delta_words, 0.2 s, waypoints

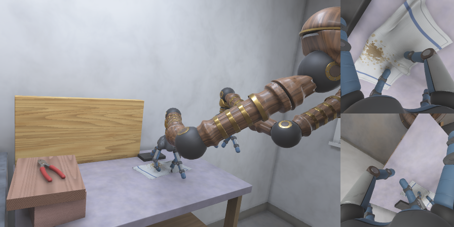R 321 352 1242, 0 100 0, -91 0 -41, 26, tips 0 -23 179, 145 0 158, 0 23 179, -146 0 158. L 30 481 1157, -2 100 3, 81 0 59, 63, tips 0 39 179, 146 0 158, 0 -44 179, -146 0 157. Camera 1385, 2 16 99, 99 -11 0

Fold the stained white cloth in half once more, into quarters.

R right 0 open 1t500500500i500500501m500501500r500500500 L down 3 tipaway 0 close 10t500494500i499500501m500505500r501500501
